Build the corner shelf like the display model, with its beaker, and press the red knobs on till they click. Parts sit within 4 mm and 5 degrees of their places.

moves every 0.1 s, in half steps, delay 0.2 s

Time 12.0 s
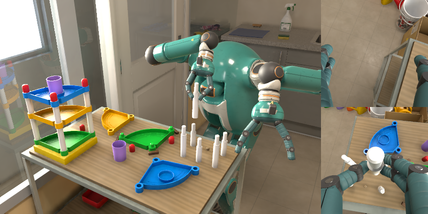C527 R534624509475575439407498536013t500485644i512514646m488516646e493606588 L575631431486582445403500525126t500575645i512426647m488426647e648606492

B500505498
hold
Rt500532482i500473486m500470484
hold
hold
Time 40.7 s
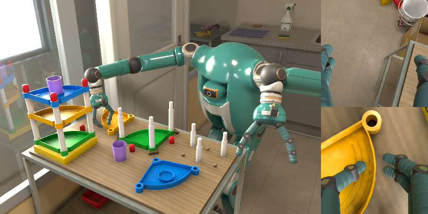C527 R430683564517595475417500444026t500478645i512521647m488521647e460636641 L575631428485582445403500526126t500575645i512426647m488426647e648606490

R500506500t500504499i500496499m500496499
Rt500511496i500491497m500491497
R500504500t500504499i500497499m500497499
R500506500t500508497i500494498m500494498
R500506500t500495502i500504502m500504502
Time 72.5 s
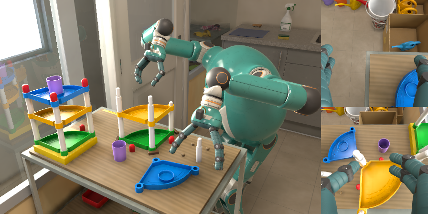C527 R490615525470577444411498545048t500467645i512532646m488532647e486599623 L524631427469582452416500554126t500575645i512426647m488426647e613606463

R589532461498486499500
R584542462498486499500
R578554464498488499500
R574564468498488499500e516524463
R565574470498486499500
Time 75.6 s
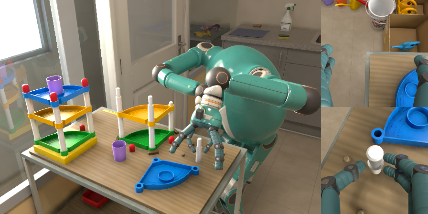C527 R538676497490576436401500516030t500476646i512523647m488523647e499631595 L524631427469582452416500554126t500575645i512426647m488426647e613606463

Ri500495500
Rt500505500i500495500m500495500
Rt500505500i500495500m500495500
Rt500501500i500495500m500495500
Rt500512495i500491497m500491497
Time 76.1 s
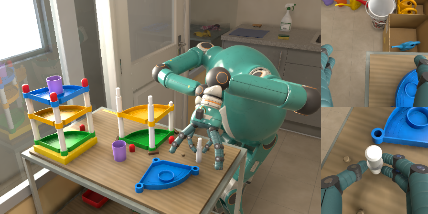C527 R538676497490576436401500516018t500482646i512517647m488517647e499631595 L524631427469582452416500554126t500575645i512426647m488426647e613606463

Rt500526486i500481491m500482491
Rt500536477i500473485m500473486
Rt500535478
Rt500534479i500473486
Rt500533480m500473487
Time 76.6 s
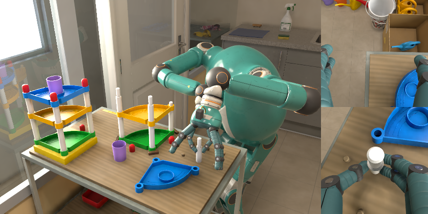C527 R538676497490576436401500516013t500485644i512515646m488515646e499631595 L524631427469582452416500554126t500575645i512426647m488426647e613606463

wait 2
R500484500
R499466502
R495444509
R486426522502498501500e482454517
R471420543502494501500e467448539
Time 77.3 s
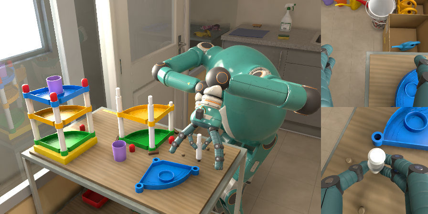C527 R537669498490576436401500516013t500485644i512515646m488515646e499628596 L524631427469582452416500554126t500575645i512426647m488426647e613606463

R461424560503492499500e458454557
R455430571504494500500e456462564
R451432576503494502500e459462571
R450438577503494502500
R450436577504494500500
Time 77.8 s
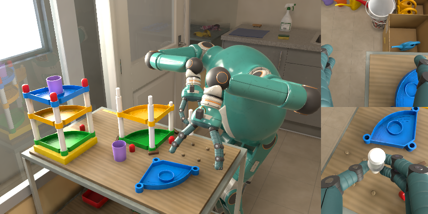C527 R527649514492577437401498510013t500485644i512515646m488515646e488616611 L524631427469582452416500554126t500575645i512426647m488426647e613606463

R449442579504494500500
R450442577503494502500
R453448572504494500500
R460456565504494500500
R473478544e492490547
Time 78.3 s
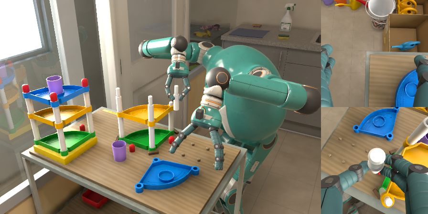C527 R514632535495579439400497505013t500485644i512515646m488515646e481610633 L524631427469582452416500554126t500575645i512426647m488426647e613606463

R485500521e495498527
R493506507
hold
hold
hold
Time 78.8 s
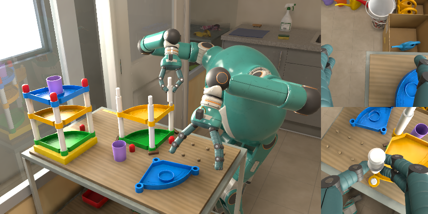C527 R509630542496580440400497503013t500485644i512515646m488515646e480609640 L524631427469582452416500554126t500575645i512426647m488426647e613606463

R503508514
R507512527499500502500
R505512531
R503510525
R504508516498498499500
R503506511
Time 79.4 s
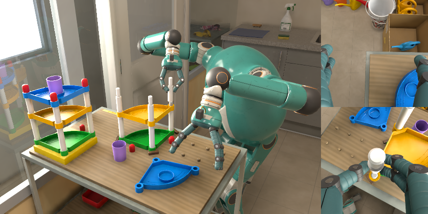C527 R510632547495579439400496503013t500485644i512515646m488515646e479610645 L524631427469582452416500554126t500575645i512426647m488426647e613606463

R500508507500500500500
R501512503
R500516500
R501518498
R501520498t500532481i500472485m500473486
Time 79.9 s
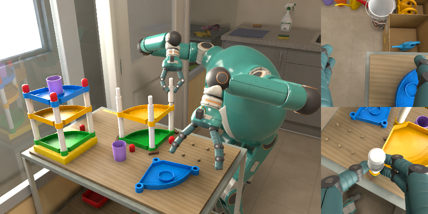C527 R511635549495579439400496503013t500485644i512515646m488515646e478613647 L524631427469582452416500554126t500575645i512426647m488426647e613606463

R500520500
R500512500
hold
hold
Rt500518492i500485494m500485494
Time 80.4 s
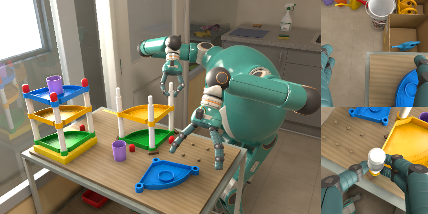C527 R511639549496579438400496503014t500484644i512515646m488516646e478615648 L524631427469582452416500554126t500575645i512426647m488426647e613606463

Rt500499500i500499500m500499500
R500500500t500499500i500501500m500501500
Rt500498500i500502500m500502500
R498500499t500497500i500503500m500503500
Rt500492500i500509500m500508500
Rt500486500i500515499m500514500
Rt500489501i500511500m500511500
hold
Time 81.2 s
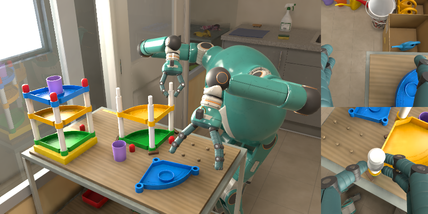C527 R511639549496579439400496503028t500477645i512522647m488522646e478615648 L524631427469582452416500554126t500575645i512426647m488426647e613606463

R502498501 L502500501500498500500t500496500i500504500m500504500
R501486505 L510500511501492498500t500488500i500512500m500512500
R500470512500502500500 L517498522503484499500t500488500i500512500m500512500
R501450522500508500500 L528498536503476499500t500490500i500511500m500511500
R500436531501518498500 L536498545504468498500t500493500i500511500m500511500
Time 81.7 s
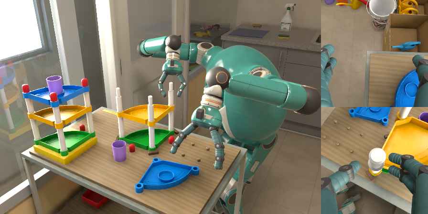C527 R511637550495579439400496503045t500468646i512531647m488531646e478613648 L526631428472582451414500550115t500567646i512434647m488434647e613606463

R495436546501526498500 L537498551505464496500t500495500i500511500m500511500
R488444558504534498500 L532500555507464497500t500495500i500511500m500511500
R482454568504538498500e515450549 L523500558507464497500t500494500i500511500m500511500
R480462572502536497500 L516498559505464499500t500492500i500511500m500511500
R482472564502530497500 L509498555505468499500t500492500i500511500m500511500e463506496
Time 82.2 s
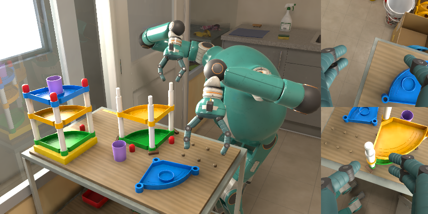C527 R509621562483580442403498525045t500468646i512531647m488531646e481600656 L535631441488585448402500522088t500556646i512451647m488451647e611606463

R484480553502526497500 L501500548505474499500t500491500i500512500m500512500e470484503
R487480544502522497500 L498502546505476499500t500491500i500512500m500512500e476464509
R489484533501516498500 L496500545504474500500t500491500i500512500m500512500e477456511
R492490525501512498500 L493498545504474500500t500491500i500512500m500512500e476454513
R493494519503510499500 L491502546504472500500t500489500i500506500m500506500e468460513
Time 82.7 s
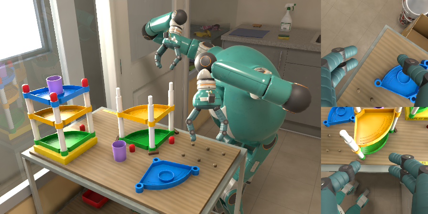C527 R504614577471581449413500549045t500468646i512531647m488531646e485594667 L537631455503587451400500494058t500544646i512468647m488468647e602601464

L486510550504468500500t500488500i500505500m500505500e461466514
L482518552506466501500t500487500e454474514
R500500500 L479528550506464501500t500493498i500507498m500507498e454478514
L476538544505464503500t500497500i500501500m500501500e454482514
L473542537505464503500t500497500e455490512
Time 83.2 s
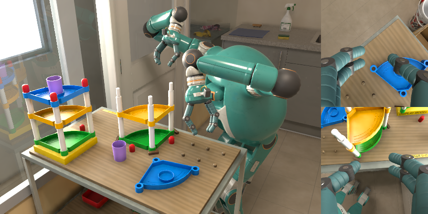C527 R503613581469582452416500554045t500468646i512531647m488531646e486594668 L534634469515590458406500466032t500527646i512478647m488478647e592592468

L471548532505464503500e456498511
L470552526505464503500i500499500m500499500
L470554522506464506500
L472556518506464506500
L473554517504464505500
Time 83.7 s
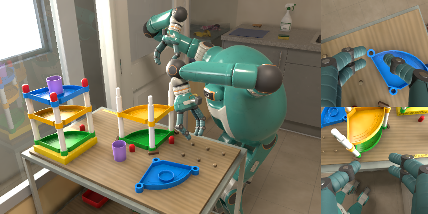C527 R503613581469582452416500554045t500468646i512531647m488531646e486593668 L526646479526592470423501436027t500523646i512479647m488479647e580592471

L472556516504464505500
L472556516503466507500
L473554517503466507500
L476550513501468505500
L479540511501474505500
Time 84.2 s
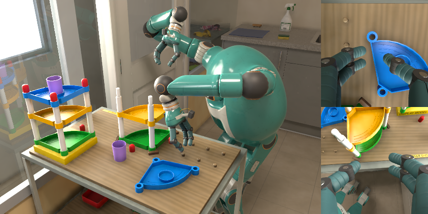C527 R503613581469582452416500554045t500468646i512531647m488531646e486593668 L518662484529594483449500414027t500523646i512479647m488479647e571598472

L488526509501482503500
L495512504
hold
hold
L494520499
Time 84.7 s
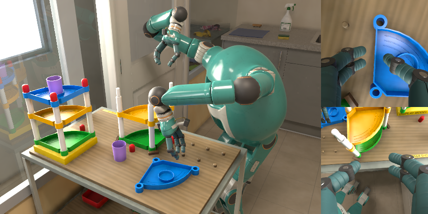C527 R503613581469582452416500554045t500468646i512531647m488531646e486593668 L515669486530595489465500406027t500523646i512479647m488479647e567601472

L489538498502502501500
L492544498e486512503
L498538499
L500528500
L500520500
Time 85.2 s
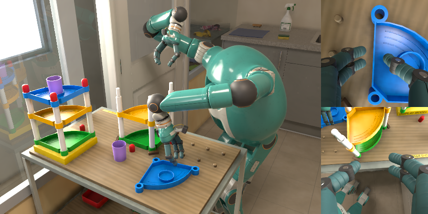C527 R503613581469582452416500554045t500468646i512531647m488531646e486593668 L513678486529595490465501406027t500523646i512479647m488479647e565604473

L500510500
hold
hold
Lt500495500i500504500m500504500
L500502500t500494500i500505500m500505500
L499504502499500502500t500498500i500502500m500502500
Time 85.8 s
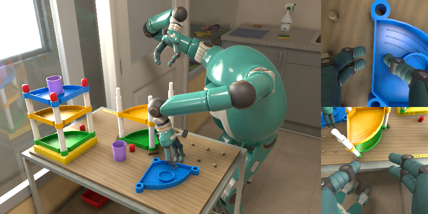C527 R503613581469582452416500554045t500468646i512531647m488531646e486593668 L513680486529595489465501407026t500522646i512479647m488479647e565605473

L499506502t500491497i500507498m500507498
L500506500t500499500i500501500m500501500
Lt500492497i500506498m500506498
L500504500t500503501i500499501m500499501
L500506500
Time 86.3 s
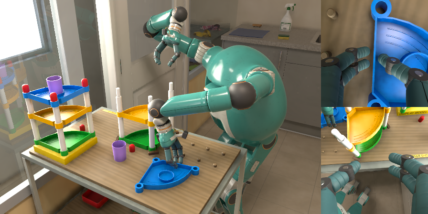C527 R503613581469582452416500554045t500468646i512531647m488531646e486593668 L513682486528595489465500407012t500514644i512485646m488485646e565606473

L500506500
L500504500
L500500500
hold
Lt500502501
Lt500502501
hold
Lt500502501
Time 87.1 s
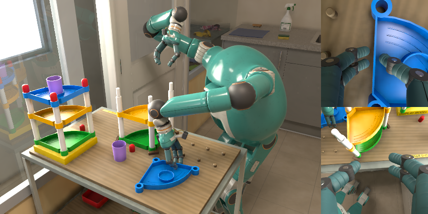C527 R503613581469582452416500554045t500468646i512531647m488531646e486593668 L513682486528595489465500407015t500517645i512484647m488484647e565606473

L501500498t500496500i500505500m500505500
hold
Lt500495500i500505500m500505500
Lt500495500i500505500m500505500
Lt500495500i500505500m500505500
Lt500495500i500506500m500506500
L500500500t500495500i500502500m500502500
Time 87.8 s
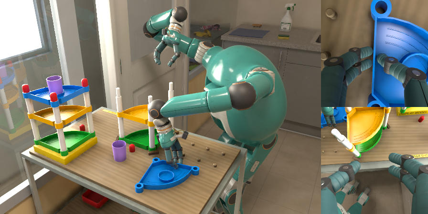C527 R503613581469582452416500554045t500468646i512531647m488531646e486593668 L513682486528595489465500406003t500511645i512490647m488490647e565606473

L500500500t500488494i500510495m500510495
Lt500475484i500521488m500520488
Lt500467475i500528482m500528482
Lt500468477i500527484m500527484
L500490500t500472482i500524487m500524487
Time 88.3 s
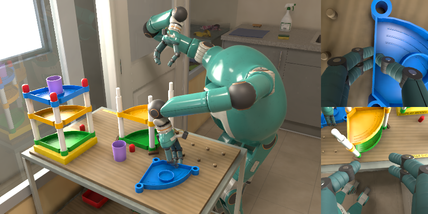C527 R503613581469582452416500554045t500468646i512531647m488531646e486593668 L513682486528595489465500406000t500507645i512493646m488493646e565606473

L500476500t500477486i500520490m500520490
L497462501500504500500
L497450501500514500500
L494446499500526500500t500474483i500522488m500523488
L488448497500534500500t500471480i500525486m500526485
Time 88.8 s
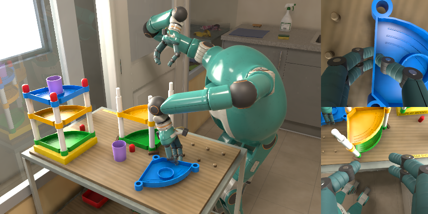C527 R503613581469582452416500554045t500468646i512531647m488531646e486593668 L513676486528595489462500407000t500507645i512493646m488493646e566603473

L483452497500536500500t500468477i500527484m500528483
L479456496500536500500
L477458495498538499500
L477456495498538499500
L476456497500538500500
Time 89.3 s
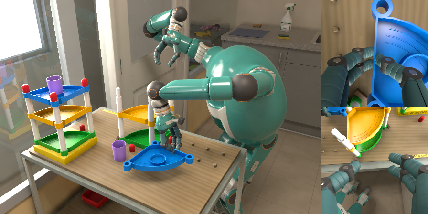C527 R503613581469582452416500554045t500468646i512531647m488531646e486593668 L509663485523595480435500424000t500507645i512494646m488493646e565598475

L474458496499538502500
L474460493499538502500
L474460493500538500500
L474460493500536500500e495480511
L473460495500536500500
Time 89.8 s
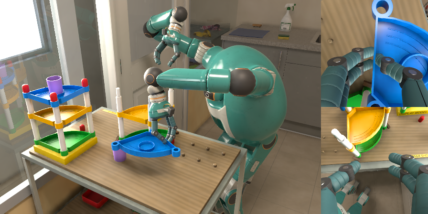C527 R503613581469582452416500554045t500468646i512531647m488531646e486593668 L502651483514595473412500453000t500507645i512494646m488493646e564595477

L473460495499538502500
L474462493499538502500
L474460493500538500500
L471458494500538500500
L471460494500538500500
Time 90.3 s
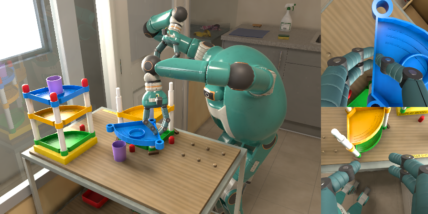C527 R503613581469582452416500554045t500468646i512531647m488531646e486593668 L494641482504595469401500486000t500507645i512494646m488493646e563591479

L474460493502538501500
L474460493502538501500
L473460495500538500500
L472460497499538502500
L472460499499538502500
